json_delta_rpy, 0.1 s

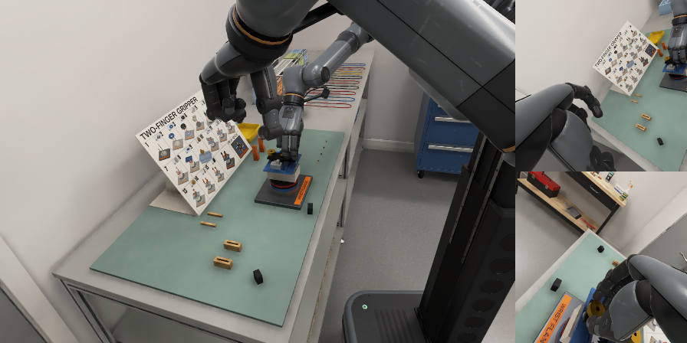R 420 -127 161, 1 6 -100, 32 95 6, 19, tips 17 26 123, 25 64 125, 6 60 125, -13 40 66. L 483 317 463, 0 -1 -100, -70 71 0, 32, tips 17 -13 109, 27 -79 110, 6 -44 75, -13 -40 67. Base. Camera 425 713 660, 11 -83 -55, -99 -7 -9

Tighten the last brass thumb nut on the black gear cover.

{"right": {"grip": 0.02}}
